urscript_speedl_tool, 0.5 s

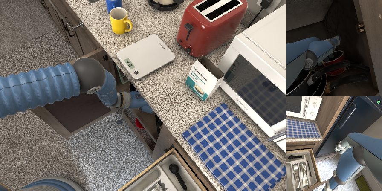R -3 537 -146, 0 100 0, 99 0 -15, 154, tips 26 -17 196, 37 167 199, 7 168 200, -22 168 194. L 125 1121 440, 52 85 -9, -82 47 -32, 0, tips 107 -152 127, 41 -130 168, 8 -135 178, -24 -126 169. Camera 1237, 2 90 44, 100 -3 0

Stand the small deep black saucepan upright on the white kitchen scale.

speedl(in_tool([0.000, 0.000, 0.000, 0.00, 0.00, 0.00]), a=5) # right
rq_move(0) # right
set_thumb([0.000, 0.000, 0.000]) # right
set_index([0.000, 0.000, 0.000]) # right
set_middle([0.000, 0.000, 0.000]) # right
set_ring([0.000, 0.000, 0.000]) # right
speedl(in_tool([-0.024, 0.042, 0.084, 0.00, 0.00, 0.00]), a=5) # left
rq_move(254) # left
set_thumb([0.000, 0.000, 0.000]) # left
set_index([0.000, 0.000, 0.000]) # left
set_middle([0.000, 0.000, 0.000]) # left
set_ring([0.000, 0.000, 0.000]) # left
